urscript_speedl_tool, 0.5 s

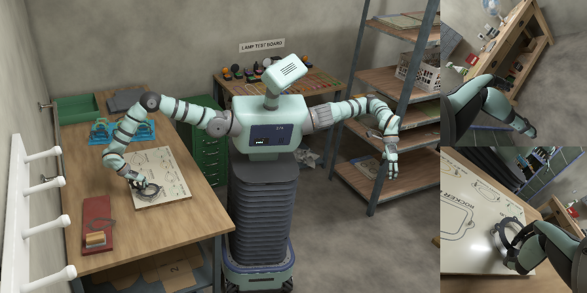R -345 1088 1315, 2 100 2, 99 -2 -15, 3, tips 15 28 90, 16 49 91, 5 37 55. L 706 948 1284, 0 100 0, -8 0 100, 81, tips 13 10 103, 18 -89 104, 3 -89 105. Base. Camera 1126, 1 54 84, 100 -1 0

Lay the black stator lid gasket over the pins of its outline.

speedl(in_tool([-0.008, 0.000, 0.022, 0.00, 0.02, 0.00]), a=5) # right
rq_move(255) # right
set_thumb([0.000, 0.000, 0.000]) # right
set_index([0.000, 0.000, 0.000]) # right
set_middle([0.000, 0.000, 0.000]) # right
speedl(in_tool([0.000, 0.000, 0.000, 0.00, 0.00, 0.00]), a=5) # left
rq_move(0) # left
set_thumb([0.000, 0.000, 0.000]) # left
set_index([0.000, 0.000, 0.000]) # left
set_middle([0.000, 0.000, 0.000]) # left
set_base([0.000, 0.000, 0.000])
